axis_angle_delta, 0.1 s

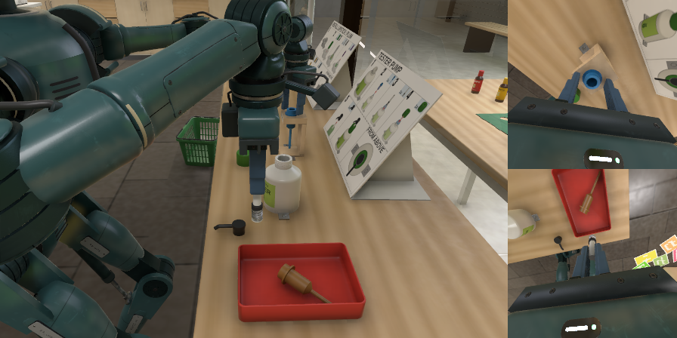R 451 -249 1045, 1 1 -100, -1 -100 -1, 11. L 571 272 961, -1 0 -100, 64 -77 -1, 45. Base. Camera 430 -680 1317, 3 86 -50, 100 -3 0

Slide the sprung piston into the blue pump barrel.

right position: 0.0 0.0 0.0; gripper: 0.0
left position: 0.0 0.0 -0.4; rotation: -0.79 -0.44 -0.43 0.1
base: 0.0 0.0 0.0
